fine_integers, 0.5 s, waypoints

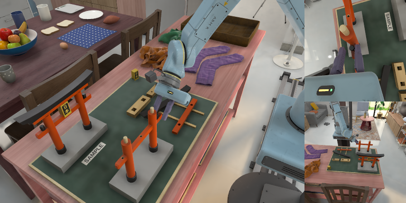R 492 329 183, 2 75 -66, 100 -1 2, 25. Base. Camera 232 748 660, 41 -63 -66, -85 -52 -3
49164,32850,18308,-17304,-17271,-8005,2451,0,0,0

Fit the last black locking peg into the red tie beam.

50878,28843,19769,-17806,-17795,-7413,2451,5,-15,0
